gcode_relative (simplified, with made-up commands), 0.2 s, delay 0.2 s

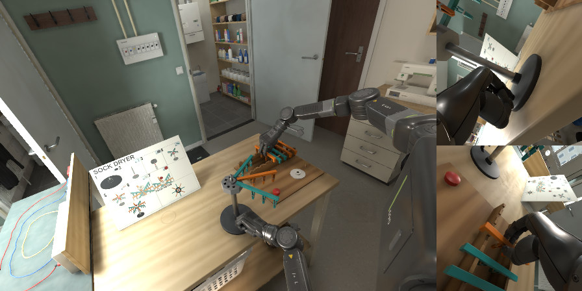R 530 -432 101, 25 -3 -97, 39 92 8, 6, tips 15 37 123, 23 58 125, 6 58 124, -9 40 59, -21 40 54. L 459 -29 20, 63 23 -74, -75 41 -52, 0, tips 21 -44 80, 17 -51 125, 6 -43 75, -10 -40 66, -22 -38 60. Base. Camera 168 351 758, 55 -62 -56, -81 -57 -15

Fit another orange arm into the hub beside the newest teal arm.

T1 G91 G1 X1.2 Y14.3 Z43.2 A0.2 B-0.5 C-1.2 S0.0
T1 M100 (thumb) 0.0 -1.6 0.5
T1 M100 (index) 0.3 1.2 0.5
T1 M100 (middle) -0.2 1.1 0.5
T1 M100 (ring) -0.4 0.8 -1.0
